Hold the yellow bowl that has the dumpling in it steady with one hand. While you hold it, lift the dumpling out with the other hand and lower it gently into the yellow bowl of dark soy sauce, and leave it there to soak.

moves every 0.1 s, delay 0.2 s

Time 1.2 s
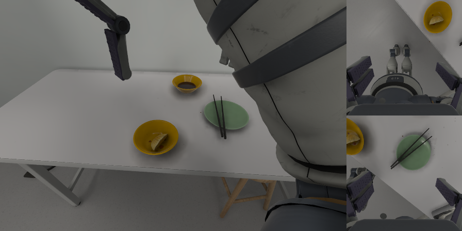C543 R547540349500600500575500566120e504486296 L475521278500600500575500566120e432482228

hold
Re505493496
Re512484490
Re518478487
Re522477486
R499500500500501500460e522479487 L500502501500500500460
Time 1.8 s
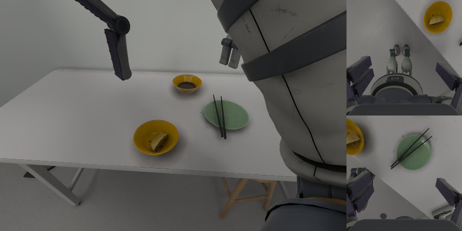C543 R547540349500600500575500566120e507483294 L475521278500600500575500566120e432482228

R490505497499506500460e506492491 L499515506503498497460
R479510493498513500460 L498529513507496494460
R472515491496516500460 L496538517509496492460
R471515491496517500461 L496538517510496491460e473519497
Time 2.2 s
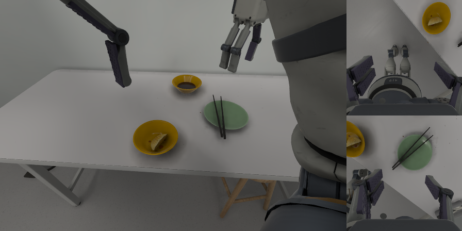C543 R544542348500600499579501561079e513476290 L474526280503600503574496568107e430483228

R472515491496518500500 L497537516510495491460e474521497
R471515491496518500500 L497537516510495491466e477521498
R471515491496517500500 L497537517510495492500e479521498
R472514491497517500500 L497536517510496492500
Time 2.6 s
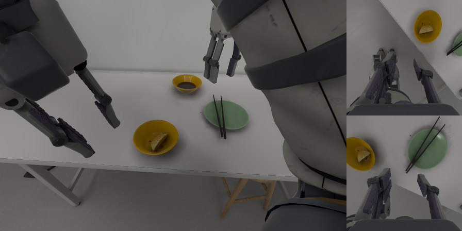C543 R532548344500600494592503538043e504481287 L473542287514598517567478571029e420490228

R472516491497518500500 L497538516510496491500
R472515491496518501500e491506494 L497537517510495491500
R471515491496517501500e499498493 L498537517509495492500
R472514491496517500500e503494493 L500536517509496492500
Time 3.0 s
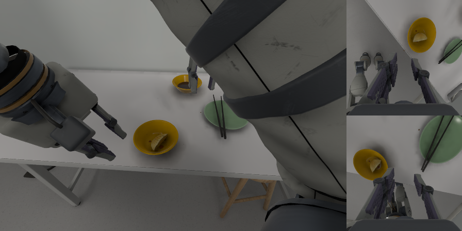C543 R521554340499599490599503516041e496487285 L472556293522593530560463570029e412499227

R472514491496518500500e503494494 L502534517510496492500
R471514492497518501500e503495496 L503531516509496492500e493523505
R471516492497518501500e502496497 L506527515508496493500e496522507
R473517491496517501500e501499499 L507522513507497494500
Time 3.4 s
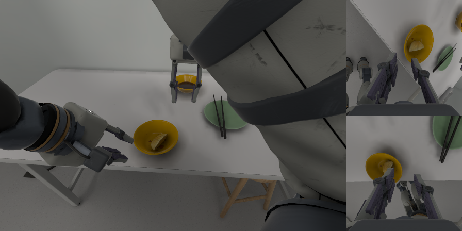C543 R509560336496599485599503490041e496486282 L472571300530585543551447568029e408509228

R475518491497517501500e502498501 L505512509
R477522491497518500500e503498503 L502505503502499499500
R484524493497517500500e506497508
R491526493497516501500e508498512
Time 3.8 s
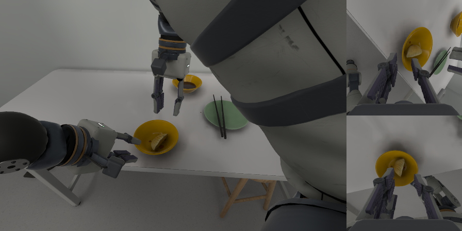C543 R496569332491598481592502461041e496486281 L474580306535578552544437565029e407517231

R496516496498510501500e507497508
R499505498 L500500500
hold
hold
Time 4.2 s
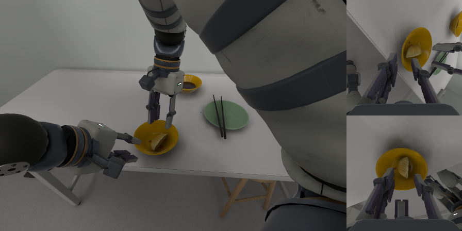C543 R492577330487597479583500445041e498485285 L474580306535578553543437565029e407517231

L503509504
L507518508
L508520510
L508517510
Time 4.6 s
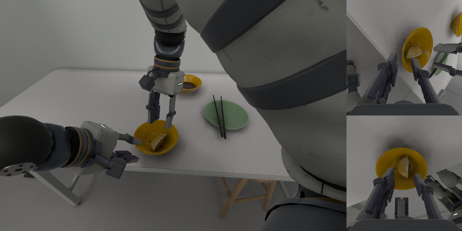C543 R492577330487597480584500445041e498485285 L475582307535578552543437565029e407517232

L506514509
L505511507
L502506504
hold
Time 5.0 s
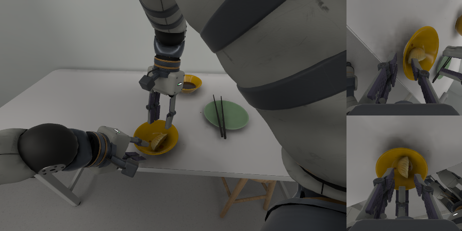C543 R492577330487597480584500445041e498485285 L478590311535578552543437565029e411522237

L500500500
hold
R499502500 L500500500500500500470
R497512497e502500504 L500500500
R495522494e504500508
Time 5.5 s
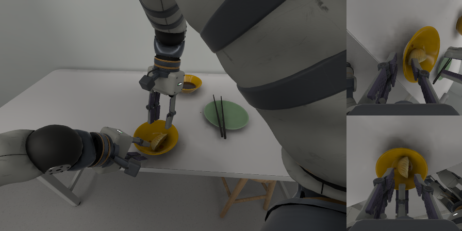C543 R492577330487597480584500445041e498485285 L479591312535578553543437565029e412523239

R495525493e505501511
R495523494e504502511
R496521494e502504510
R497519495
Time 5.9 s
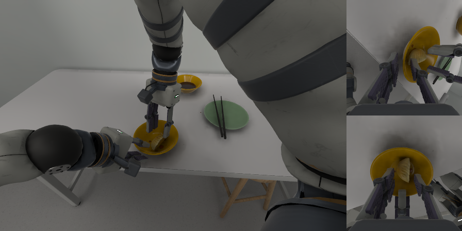C543 R490586328487597479584500445041e499485288 L479591312535578553543437565016e412523239

R498515497
R498510498
R499506499
hold
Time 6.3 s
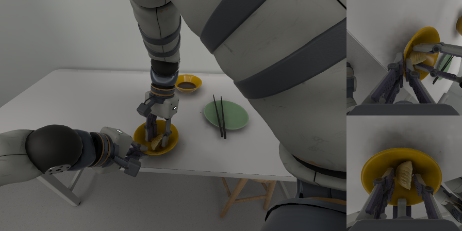C543 R489594326487597479584500445041e499488292 L479591312535578553543437565002e411523239

R500500500
hold
R500500500500500500478
hold
R500499500
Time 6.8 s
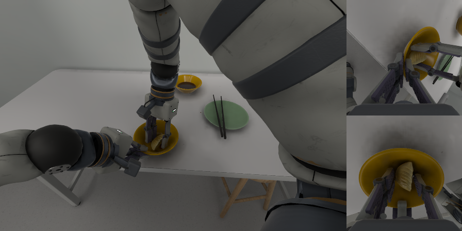C543 R489595325487597480584500445041e499488292 L479591312535578552543437565002e412523239

hold
hold
hold
hold
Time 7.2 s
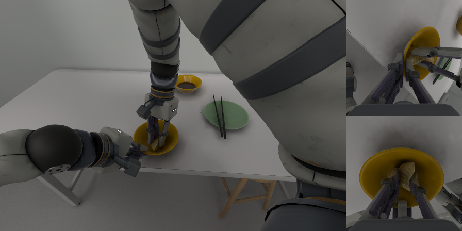C543 R489594325487597480584500445020e499488292 L479591312535578552543437565002e412523239

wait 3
R500491501
R501480502500501500500
R502470505501503500500
R504465509502506499500
R508466520503510499500
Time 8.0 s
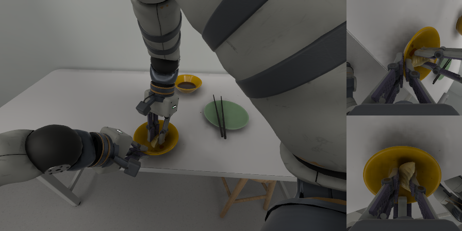C543 R489590326487597480583500445020e500486290 L479591312535578552543437565002e412523238

R512471533504513499500
R514484543505515498500
R516496549505515498500e501512523
R517503552505515498500
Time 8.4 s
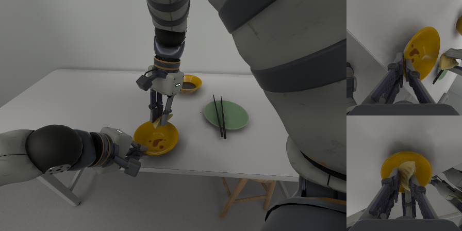C543 R492576334485598486575502434020e503481287 L479591312535578553543437564002e412523239

R517505551506515498500
R517505551506515498500
R517504551506515499500
R517504551507515499500
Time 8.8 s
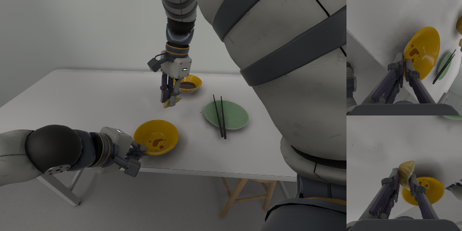C543 R499576355486599496559505420020e504487298 L479591312535578552543437565002e411523238

R517504552507516498500
R517504552507516498500
R517505552507515499500
R518505551507515499500
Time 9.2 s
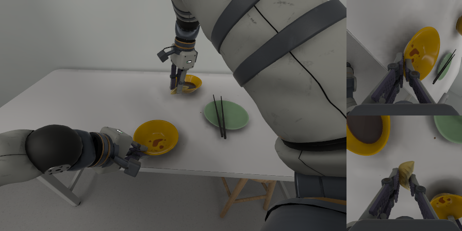C543 R506577377489599506540510409019e508496310 L479591312535578553543437565002e411523239

R517504549506514499500
R514504543506513499500
R511504535505510499500
R506502520504506500500
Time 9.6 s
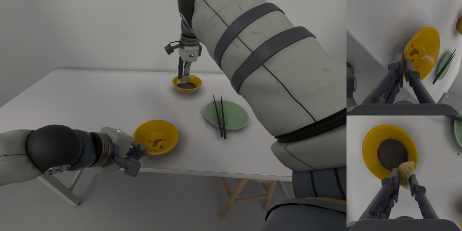C543 R512578395493599514523515404019e516509322 L479591312535578553543437565002e411523238

R503501508
hold
R500501501
hold
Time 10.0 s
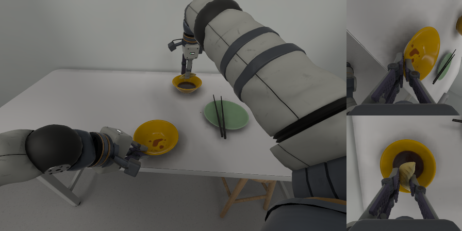C543 R516579407496598520511520403019e522518328 L479591312535578552543437565002e411523239

hold
R500508500
R500516500
R501521500
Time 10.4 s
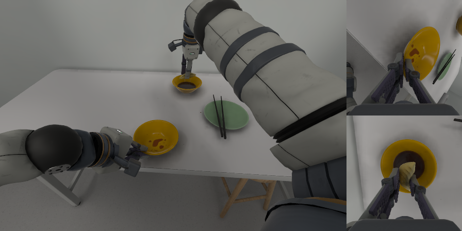C543 R516579407496598521511521403019e522518328 L479591312535578552543437565002e411523239

R500519500
R500517500
R500515500
R500512501
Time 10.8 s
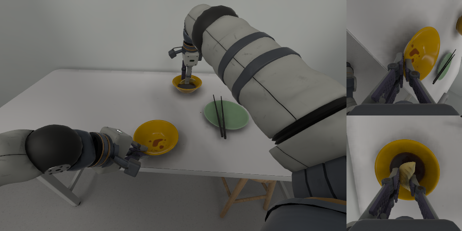C543 R516587407496598521511521403019e521521328 L479591312535578552543437565002e411523238

R500511500
R500509500
R500506500
R500503500
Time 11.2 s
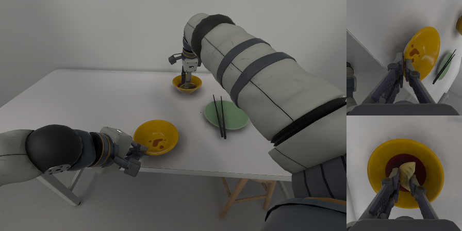C543 R516593407496598520511521403019e521524329 L479591312535578552543437565002e411523239

hold
hold
R500501500500500500514
hold
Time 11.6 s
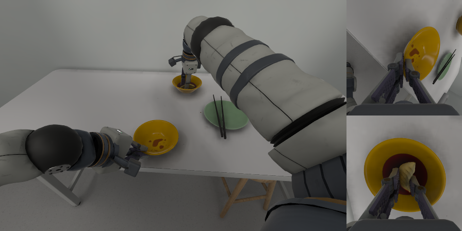C543 R516594407496598521511521403019e521524329 L479591312535578552543437565002e412523239

hold
hold
hold
hold
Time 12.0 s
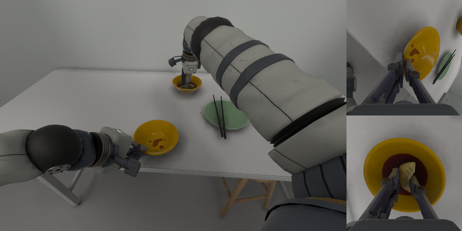C543 R516594407496598521511521403020e521525329 L479591312535578553543437565002e411523239

hold
hold
R501491498 L500500500500500500524
R501481497
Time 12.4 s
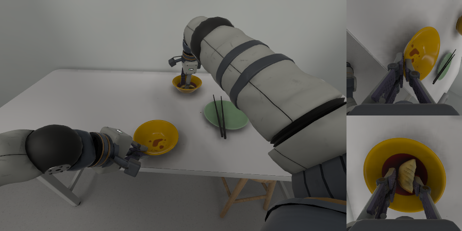C543 R516594407496598521511521403034e521525329 L479591312535578552543437565002e411523239

R500471496
R500466496e496482495
R501460497
R500456498 L499499499
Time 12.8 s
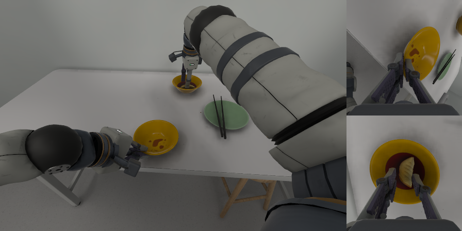C543 R516587406496598521511521403034e520519327 L479591312535578552543437565002e411523239

R500458498 L497493496
R501465499 L494486491
R500480499 L491479487
L489473484
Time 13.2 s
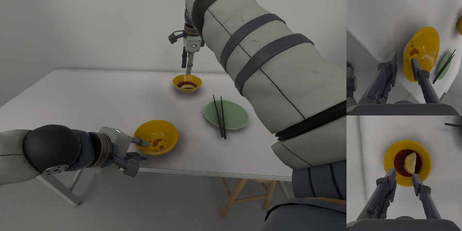C543 R517572405496598521511521403034e520511325 L478590311535578552543437565030e411523238

R500500500 L488466482
L488461481e488479473
L489463483
L491470486
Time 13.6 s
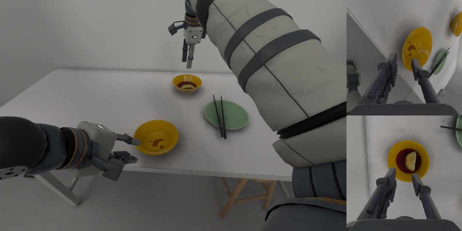C543 R517564405496598521511521403034e522509325 L474578304535577553543437564030e406514229

L495483492
L499493498
hold
hold
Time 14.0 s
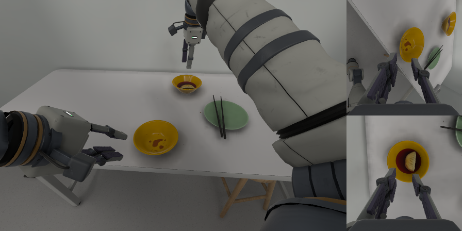C543 R517565405496598521511521403034e522510325 L470566299535577553543437564030e403509221

R500500500
hold
hold
hold
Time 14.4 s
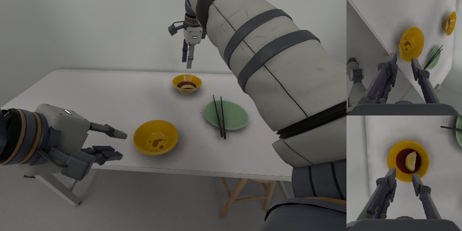C543 R517565405496598521511521403034e522510325 L470566299535578553543437564030e403508221

hold
hold
hold
hold
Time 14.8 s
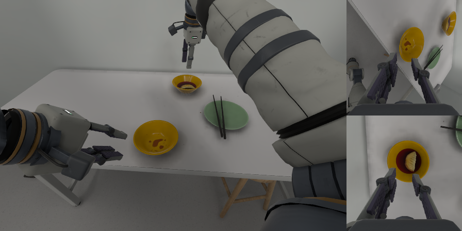C543 R517565405496598521511521403034e522510325 L470566299535578552543437565030e403508221

hold
hold
hold
hold
